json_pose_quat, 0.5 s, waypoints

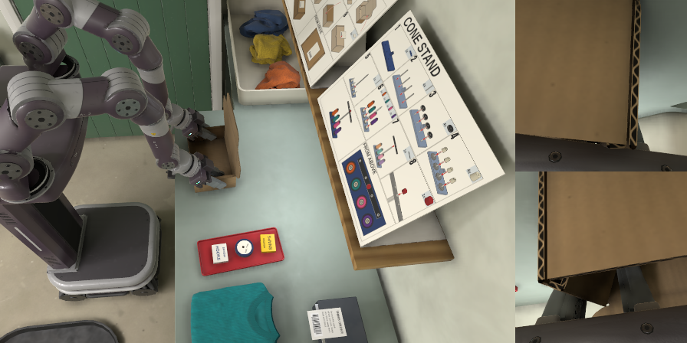R 524 -60 39, 65 8 -75, -11 99 1, 32. L 501 140 29, 68 10 -73, -11 99 3, 14. Base. Camera 509 -706 1075, 11 54 -83, 99 -10 7
{"right": {"position": [0.524, -0.060, 0.039], "rotation": [0.351, -0.048, 0.935, 0.023], "gripper": 0.032}, "left": {"position": [0.501, 0.140, 0.029], "rotation": [0.368, -0.047, 0.928, 0.034], "gripper": 0.014}, "base": [0.000, 0.000, 0.000]}

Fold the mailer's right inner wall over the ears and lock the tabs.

{"right": {"position": [0.524, -0.066, 0.038], "rotation": [0.348, -0.041, 0.937, 0.005], "gripper": 0.013}, "left": {"position": [0.502, 0.139, 0.025], "rotation": [0.376, -0.043, 0.925, 0.038], "gripper": 0.009}, "base": [0.000, 0.000, 0.001]}
